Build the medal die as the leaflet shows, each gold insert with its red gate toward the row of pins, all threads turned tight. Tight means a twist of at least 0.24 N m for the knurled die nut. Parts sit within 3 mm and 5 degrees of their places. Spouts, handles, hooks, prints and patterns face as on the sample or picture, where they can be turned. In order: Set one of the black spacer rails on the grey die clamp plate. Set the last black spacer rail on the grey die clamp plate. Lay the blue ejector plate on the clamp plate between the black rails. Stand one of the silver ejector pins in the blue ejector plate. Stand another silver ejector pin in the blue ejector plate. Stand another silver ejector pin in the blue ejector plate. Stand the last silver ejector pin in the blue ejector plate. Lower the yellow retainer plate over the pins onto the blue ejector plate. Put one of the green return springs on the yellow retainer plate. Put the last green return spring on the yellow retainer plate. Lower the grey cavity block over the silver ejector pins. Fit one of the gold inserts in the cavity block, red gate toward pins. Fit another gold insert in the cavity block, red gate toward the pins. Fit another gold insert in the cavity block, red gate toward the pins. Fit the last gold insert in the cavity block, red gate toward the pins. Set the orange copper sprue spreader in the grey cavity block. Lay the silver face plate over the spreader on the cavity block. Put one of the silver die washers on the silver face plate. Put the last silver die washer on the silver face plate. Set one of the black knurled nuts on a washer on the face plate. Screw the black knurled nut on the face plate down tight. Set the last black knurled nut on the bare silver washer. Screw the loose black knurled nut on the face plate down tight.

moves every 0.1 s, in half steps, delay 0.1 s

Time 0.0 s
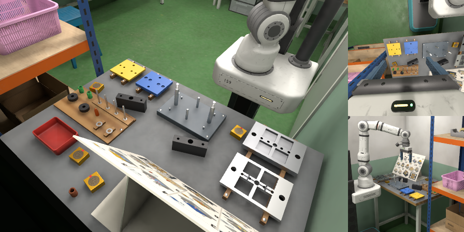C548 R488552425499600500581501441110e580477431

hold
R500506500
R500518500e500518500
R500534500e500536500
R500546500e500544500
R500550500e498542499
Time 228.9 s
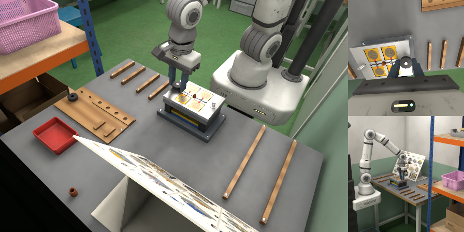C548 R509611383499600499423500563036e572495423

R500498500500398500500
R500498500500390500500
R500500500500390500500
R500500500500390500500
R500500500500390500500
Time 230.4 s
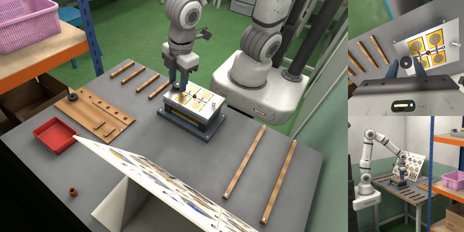C548 R509610383500600499569500428041e572495423

R500500500499390502500
R500500500499388502500
R500500500500388500500
R500500500502390501500
R500500500500390500500
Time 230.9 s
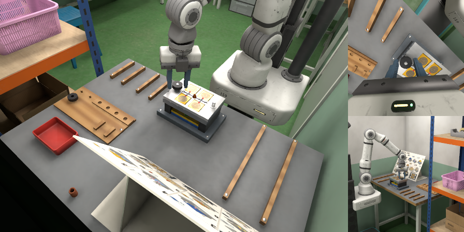C548 R509611383500600499597501524041e572495423

R502498501500390500500
R499500502500390500500
R500500500500390500500
R500500500500398500500
R500500500500436500500
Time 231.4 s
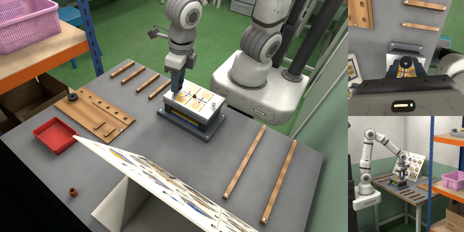C548 R509611383500600500530500595041e572495423

R500500500500476500500
hold
hold
R500500500500548500460
R500500500500592500500
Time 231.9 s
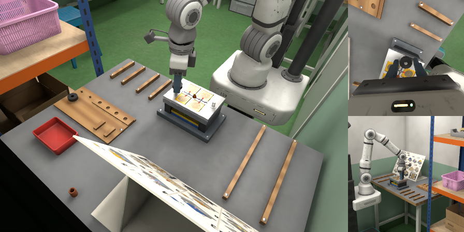C548 R509611383499600500515500599041e572495423

R500500500500608500500
R500500500500610500500
R499500502500612500500
R499500502500612500500
R499498502500610500500
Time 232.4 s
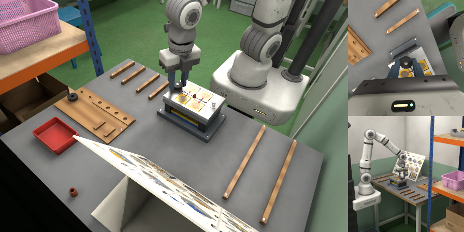C548 R509611383499600500592501539033e572495423

R499498502500610500500
R499498502500612500500
R499500502500612500500
R499498502500610500500
R499498502500610500500
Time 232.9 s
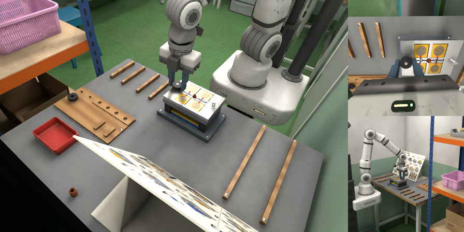C548 R509611383499600499580500440033e572495423

R500498500500610500500
R500498500500610500500
R500498500500610500500
R500498500500612500500
R500498500500612500500
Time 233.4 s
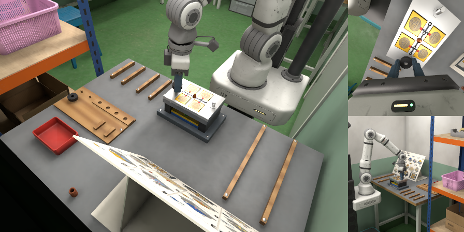C548 R509611383499600500489499401033e572495423

R500498500500610500500
R500498500500610500500
R500498500500610500500
R500498500500610500500
R500498500500612500500
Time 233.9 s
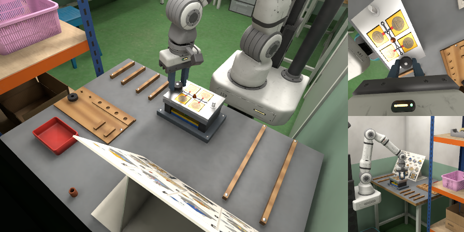C548 R509611383499600500409499458033e572495423

R500498500500612500500
R500498500500612500500
R500500500500612500500
R499500502500602500500
R500500500500566500500
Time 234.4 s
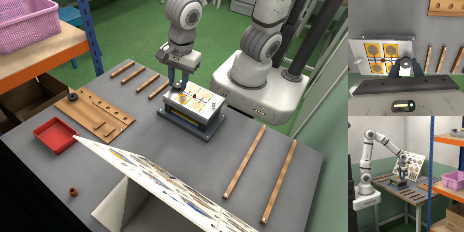C548 R509611383500600500418500557033e572495423

R500500500500476500500
hold
hold
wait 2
R500500500500504500500
R500500500500508500500
